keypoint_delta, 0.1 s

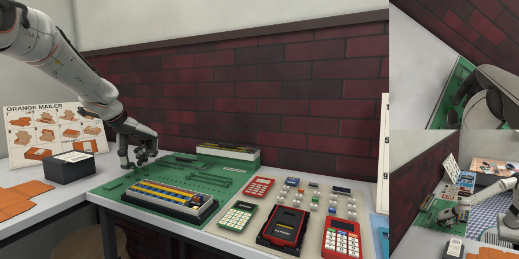R -205 288 787, 0 100 0, 55 0 84, 2, tips 25 49 155, 26 84 157, 9 62 105, -14 57 93, -30 55 84. Base. Camera 309, -1 20 98, 100 3 0

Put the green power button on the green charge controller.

R500502499500500501500500501t500500500i500500501m500499500r500500500l501500500 B500500500
